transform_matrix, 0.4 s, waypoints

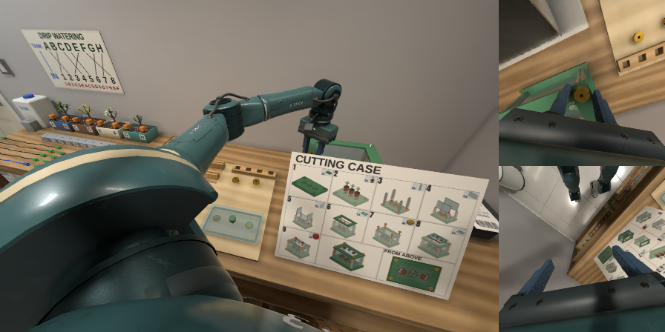R 329 -125 383, 0 0 -100, 0 100 0, 110. L 578 367 166, 0 0 -100, -4 100 0, 41. Base. Head 53 38. Camera 81 68 541, 47 62 -62, 80 -61 0
right matrix: -1.000 0.000 0.000 0.329 0.000 1.000 0.000 -0.125 0.000 0.000 -1.000 0.383; gripper: 0.110
left matrix: -0.999 -0.039 0.001 0.578 -0.039 0.999 -0.003 0.367 -0.001 -0.003 -1.000 0.166; gripper: 0.041
base: 0.000 0.000 0.000
head: 0.920 0.671

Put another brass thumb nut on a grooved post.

left matrix: -0.997 -0.073 0.002 0.574 -0.073 0.997 -0.003 0.371 -0.001 -0.003 -1.000 0.179; gripper: 0.043
